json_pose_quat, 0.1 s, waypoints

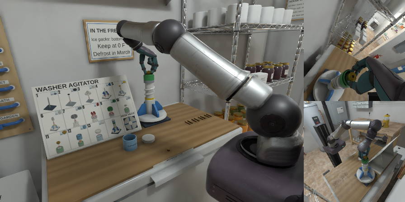R 650 -101 290, -1 0 -100, -35 -94 0, 19, tips 13 28 124, 25 63 126, 6 62 125, -10 43 56, -22 42 50. Base. Camera -31 487 432, 71 -63 -33, -67 -74 -4
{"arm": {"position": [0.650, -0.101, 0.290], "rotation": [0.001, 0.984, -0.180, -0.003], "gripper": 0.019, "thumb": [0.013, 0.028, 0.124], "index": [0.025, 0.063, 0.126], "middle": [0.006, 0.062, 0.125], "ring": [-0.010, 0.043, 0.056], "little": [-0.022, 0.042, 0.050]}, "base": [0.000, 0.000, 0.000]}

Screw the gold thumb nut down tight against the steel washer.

{"arm": {"position": [0.652, -0.101, 0.293], "rotation": [0.002, 0.987, -0.163, -0.004], "gripper": 0.005, "thumb": [0.014, 0.028, 0.124], "index": [0.025, 0.062, 0.126], "middle": [0.006, 0.061, 0.125], "little": [-0.021, 0.041, 0.051]}, "base": [-0.001, 0.000, 0.000]}
